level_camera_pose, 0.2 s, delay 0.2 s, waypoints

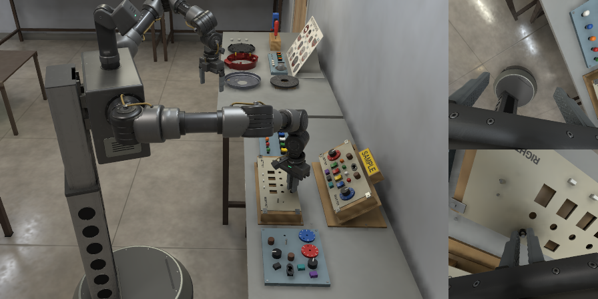R 258 1000 1282, 0 100 0, -66 0 75, 13. L -52 801 1764, 0 100 0, 71 0 -70, 110. Camera 1069, 0 54 84, 100 0 0
R565750570500600500434500575013 L487700691500600500571500430110

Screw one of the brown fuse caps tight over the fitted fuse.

R564746570500600501434499575013
